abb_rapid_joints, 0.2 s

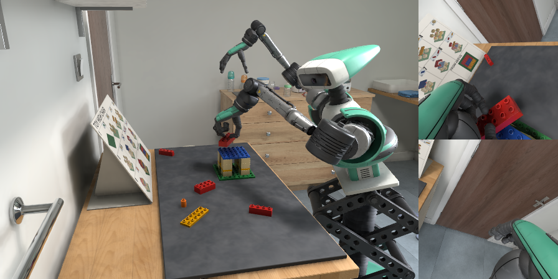R joints 143 54 -76 87 -92 103 -148, 541 -278 312, 0 -1 -100, 100 0 0, 96, tips 15 -12 123, 21 106 124, 4 106 125, -13 107 122, -28 104 102. L joints 138 66 -95 120 89 -76 42, 519 189 128, 0 -1 -100, -97 24 0, 8, tips 17 -31 107, 18 -62 108, 7 -45 63, -10 -43 56, -22 -42 51. Torso joints 120. Base. Camera 391 1316 513, 16 -93 -32, -99 -17 -1
T_ROB_R: MoveAbsJ [142.6,53.8,-75.8,86.8,-91.9,102.7,-147.8], vmax, fine, tool0;
T_ROB_R: g_MoveTo 96.0;
T_ROB_R: Set_thumb [15.0,-12.0,123.1];
T_ROB_R: Set_index [21.1,105.6,124.2];
T_ROB_R: Set_middle [4.0,106.3,125.3];
T_ROB_R: Set_ring [-12.5,106.7,121.6];
T_ROB_R: Set_little [-28.1,104.4,102.2];
T_ROB_L: MoveAbsJ [138.3,66.1,-94.8,119.6,88.7,-75.7,41.9], vmax, fine, tool0;
T_ROB_L: g_MoveTo 7.5;
T_ROB_L: Set_thumb [17.5,-31.1,106.7];
T_ROB_L: Set_index [17.7,-62.5,107.8];
T_ROB_L: Set_middle [6.7,-44.8,62.9];
T_ROB_L: Set_ring [-9.9,-42.5,56.1];
T_ROB_L: Set_little [-21.7,-42.0,51.1];
Set_torso [119.7];
Set_base [0.0,0.0,0.0];

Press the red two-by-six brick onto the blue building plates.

T_ROB_R: MoveAbsJ [142.6,53.8,-75.8,86.8,-92.0,102.7,-147.8], vmax, fine, tool0;
T_ROB_R: Set_thumb [14.9,-12.0,123.1];
T_ROB_L: MoveAbsJ [139.3,65.5,-95.7,120.8,82.2,-83.1,58.1], vmax, fine, tool0;
T_ROB_L: g_MoveTo 0.0;
T_ROB_L: Set_thumb [18.4,-43.2,100.5];
T_ROB_L: Set_index [19.8,-50.7,101.7];
T_ROB_L: Set_middle [6.7,-44.8,62.8];
T_ROB_L: Set_ring [-10.0,-42.6,56.2];
T_ROB_L: Set_little [-21.2,-41.5,51.5];
Set_base [-0.1,-0.2,0.0];
